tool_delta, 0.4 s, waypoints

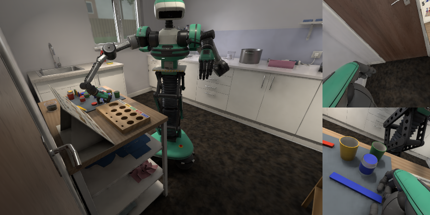R -471 494 1051, -13 97 21, 84 0 54, 16, tips 17 25 106, 17 69 108, 6 43 75, -10 41 66, -21 39 60. L 225 219 821, 0 100 0, 23 0 97, 96, tips 15 12 123, 21 -106 124, 4 -106 125, -13 -107 122, -28 -104 102. Base. Camera 1347, -1 46 89, 100 3 0

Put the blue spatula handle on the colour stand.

R500501502500500500492t500505500i501492500m500500500r500500500l500500500 L500500500 B500500500
